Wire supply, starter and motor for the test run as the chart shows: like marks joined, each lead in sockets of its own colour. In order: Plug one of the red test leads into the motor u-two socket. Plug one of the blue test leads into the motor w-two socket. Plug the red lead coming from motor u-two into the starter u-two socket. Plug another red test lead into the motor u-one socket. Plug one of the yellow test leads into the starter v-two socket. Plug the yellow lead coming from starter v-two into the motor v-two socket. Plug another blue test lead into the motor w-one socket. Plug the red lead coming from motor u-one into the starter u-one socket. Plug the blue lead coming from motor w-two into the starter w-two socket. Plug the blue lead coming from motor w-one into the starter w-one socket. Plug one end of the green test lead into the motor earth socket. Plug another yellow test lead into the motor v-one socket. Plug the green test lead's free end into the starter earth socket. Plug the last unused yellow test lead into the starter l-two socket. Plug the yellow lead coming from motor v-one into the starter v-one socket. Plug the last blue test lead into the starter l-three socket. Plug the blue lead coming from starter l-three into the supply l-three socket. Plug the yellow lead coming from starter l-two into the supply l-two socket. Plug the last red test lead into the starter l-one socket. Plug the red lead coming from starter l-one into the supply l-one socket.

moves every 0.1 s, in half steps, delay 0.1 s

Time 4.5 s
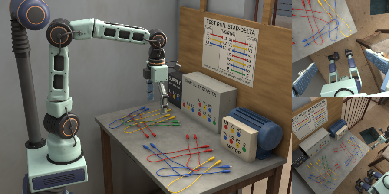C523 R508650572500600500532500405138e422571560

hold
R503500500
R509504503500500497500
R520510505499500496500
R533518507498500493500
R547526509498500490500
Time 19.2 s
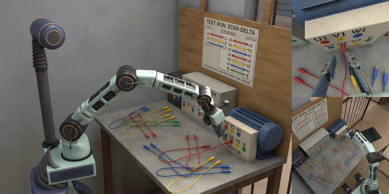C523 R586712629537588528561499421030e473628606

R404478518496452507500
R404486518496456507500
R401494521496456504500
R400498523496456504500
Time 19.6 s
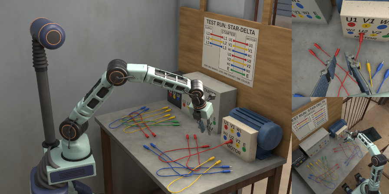C523 R565708633523591535584499445030e463620603

R400502523497456503500
R403506523499456501500
R404510521500456503500
R404512521500456503500
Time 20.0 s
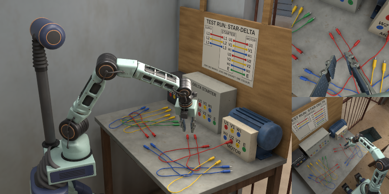C523 R544709638511592539597499475030e453614603

R403518523503456503500
R406522523504454501500
R408530520507450501500
R415534518509450503500
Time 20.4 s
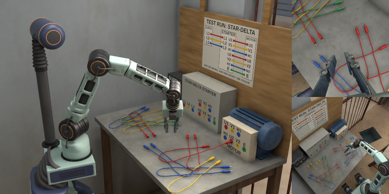C523 R523713643497591542600499509030e447611603

R425540517510448504500
R438542515509450506500
R461536509507460504500
R480528503506472503500
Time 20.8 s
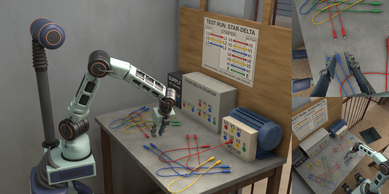C523 R508721646479588543590500545030e452614600

R493516502503486503500
hold
hold
hold
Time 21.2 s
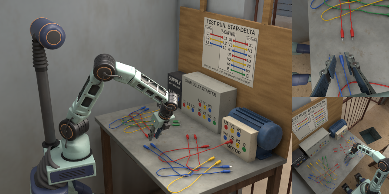C523 R507724647473586543585500553030e454616598

hold
hold
R503520494499500499500
R507540490497500497500
R504544493
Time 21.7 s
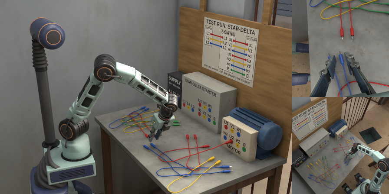C523 R507727646474587542585500553030e455616598

R501534499499500499500
R500526500
R501518499500500500471
R499510499500500500500
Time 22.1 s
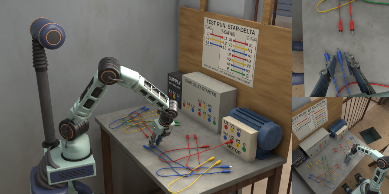C523 R508735645474587541585500553029e460619596

hold
hold
hold
hold
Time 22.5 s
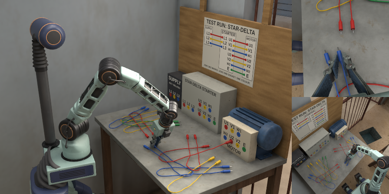C523 R507735645474587541585500553013e460619596

R501496501
R504480499
R511462497499504499500
R530450493496524499500
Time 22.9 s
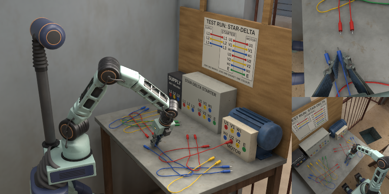C523 R509731645475588541586500552013e457618597

R554448488491546497500
R576456482491556497500
R589466480491558497500
R597478480493558499500
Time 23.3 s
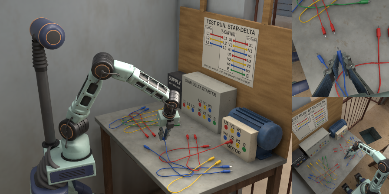C523 R521722642491590542598500521013e453615600

R600484480494558500500
R602490479497556500500
R602494482499556499500
R602496484500556497500
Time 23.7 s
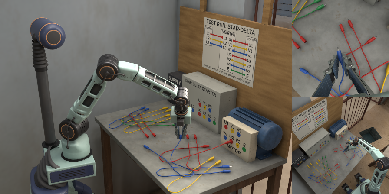C523 R546718637510592539596501473013e459618602

R603498486503556497500
R603502489504558496500
R599508493506560494500
R591510499507560490500
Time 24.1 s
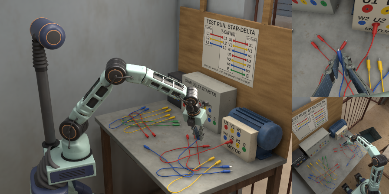C523 R565718634525591534580501439013e466622604

R579512502507554490500
R558512506506542491500
R535510509503530494500
R514506505501516496500
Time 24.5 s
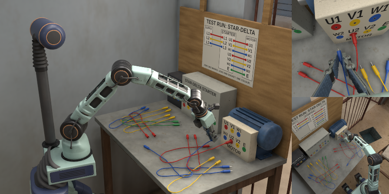C523 R581721635542587526551501414013e472626611

R504502501
hold
hold
R517500503499502501500
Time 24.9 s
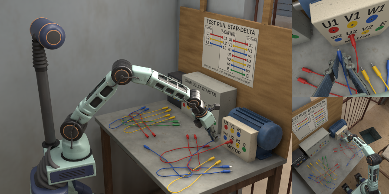C523 R582721635543587525549500413013e472626612

R533500507499504501500
R530502509499504501500
R518502507
R513500507
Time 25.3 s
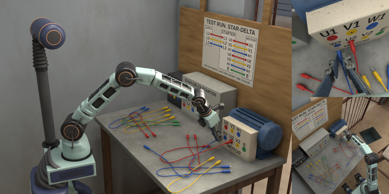C523 R588721637543587523547500412013e476629614

R514500508
R517498511501500499500
R519496512501500496500
R520496514
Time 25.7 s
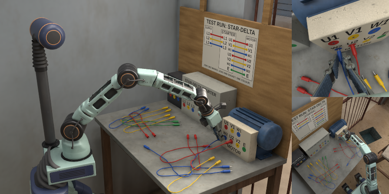C523 R590721638543587523547500412013e477631615

R521496515503500494500
R520496514
R513496510
R504498504501500496500
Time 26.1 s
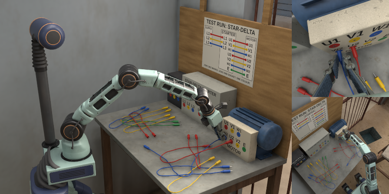C523 R591721639543587523547500412013e479632616

R497500497501500499500
R494500497500500500500
hold
hold
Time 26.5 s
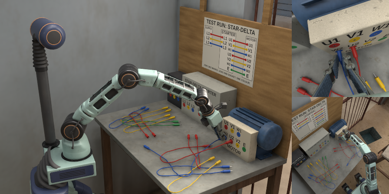C523 R591721639544587523547500412013e478631616

hold
R499500499499500501517
R497498500
R491484497
R480468495501502501500
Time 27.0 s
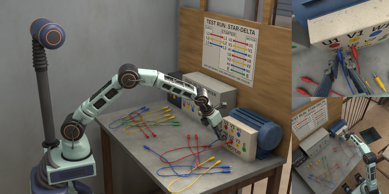C523 R591721639543587523547500412025e477631616

R465458499501512501500
R453460508500522500500
R445482519500530500500
R445512525499534501500
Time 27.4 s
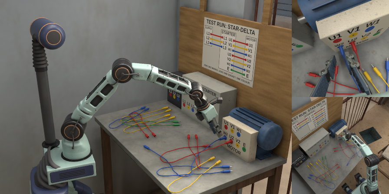C523 R582713640546587518537500407030e467622620

R452536526499532501500
R465548522499528499500
R479548510499522499500
R490538507500514500500
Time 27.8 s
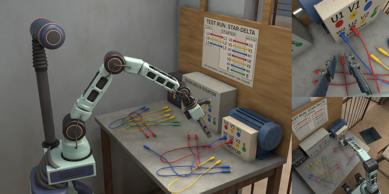C523 R574719644549587508517500401030e462619628

R496520501500508500500
hold
R500500500
hold
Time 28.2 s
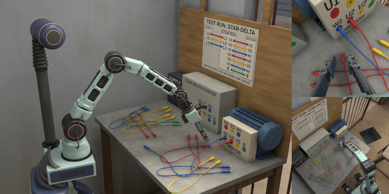C523 R572724645550586505510500400030e462620632

hold
hold
R499518499
R499536496500500503500
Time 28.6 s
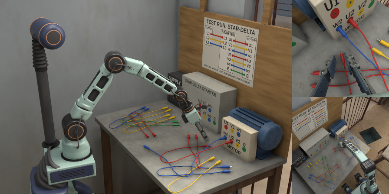C523 R572725645550586505510500400030e462620632

R499540496
R499532499
R497526500
R500520500
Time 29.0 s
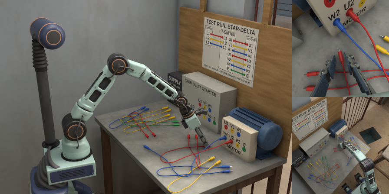C523 R572733644549587505510500400030e466622632

hold
hold
R500502500500500500471
hold
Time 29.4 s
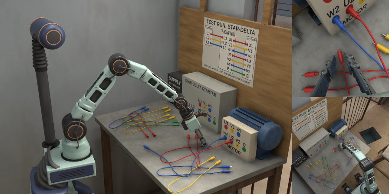C523 R572734644549587505510500400028e467623632

hold
hold
hold
hold
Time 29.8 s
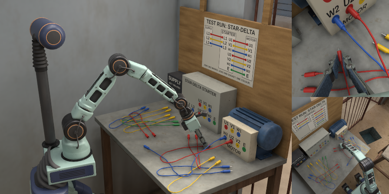C523 R572734644549587505510500400013e467623632

R500498500
R499482504
R497464511500498500500
R491454535500492500500
R484458562500488500500
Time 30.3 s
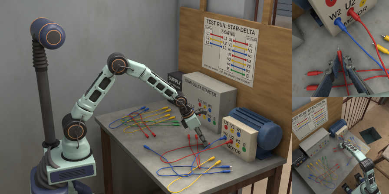C523 R572730645549587505510500401013e465622632

R480466584499484501500
R477476592499484501500
R476484597500484500500
R474488595501484499500
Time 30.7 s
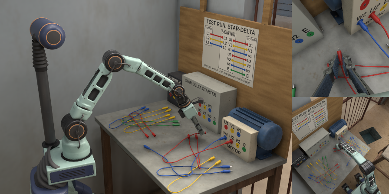C523 R567723664547587510522500402013e459620638

R476490594500484500500
R476490597501484501500
R477494598503484500500
R479496596501484499500
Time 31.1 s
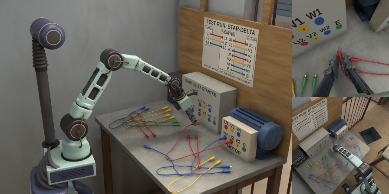C523 R562720685546587516534500406013e458621644

R481498591501482499500
R484498582501482499500
R495504557501484499500
R502506538501488499500
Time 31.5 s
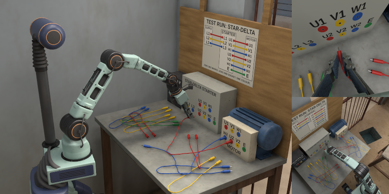C523 R559720702544587522544500410013e458623648

R507506515501494499500
hold
hold
hold
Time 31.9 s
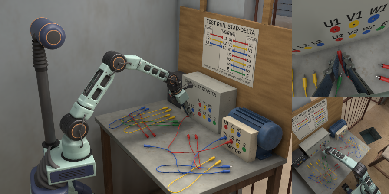C523 R559721707544586525549500413013e460624649

hold
hold
hold
hold
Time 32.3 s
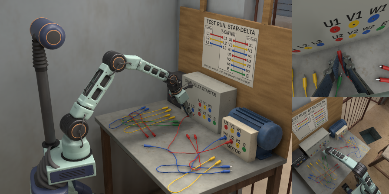C523 R559721707544586525549500413013e460624649

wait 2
R503500500
R518500501499498501500
R534500502499494504500
R531502502
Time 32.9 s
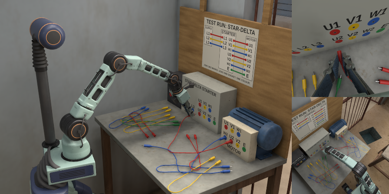C523 R562721708543587525550500414013e462625649

R520500505
R514498508
R516500510
R517500511503500497500
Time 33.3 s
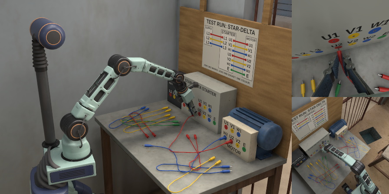C523 R567721709541588525551500414013e466629649

R519498512
R521496512503500494500
R523496514
R519496512
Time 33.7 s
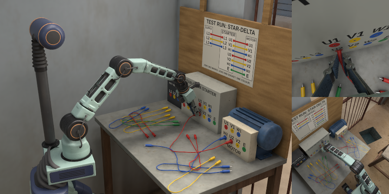C523 R569721710542587525551500414013e468631650

hold
R506498506503500497500
R497500500501500499500
R496500499
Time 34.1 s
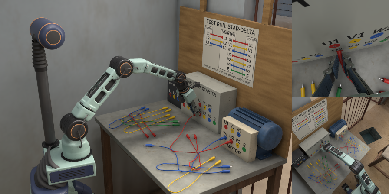C523 R569721710542587525551500414013e468632651

hold
hold
R499500501499500501516
R500498500
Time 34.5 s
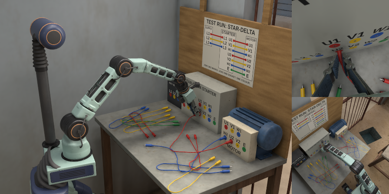C523 R569721710542587525551500414013e468631651

R493484493
R486470483500496500500
R481460465499480501500
R484462445499464504500
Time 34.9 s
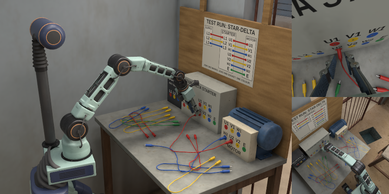C523 R566716706540588527556499417029e466627646

R490474427499454504500
R493486418497450503500
R496500415499450501500
R497510414501450501500
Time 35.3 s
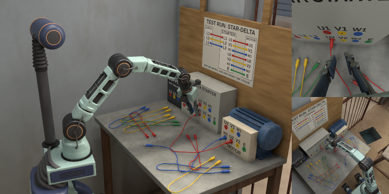C523 R564712692529589536579499438029e468624632

R499520412501448501500
R499528418503446500500
R499534432506448500500
R499540443506452500500
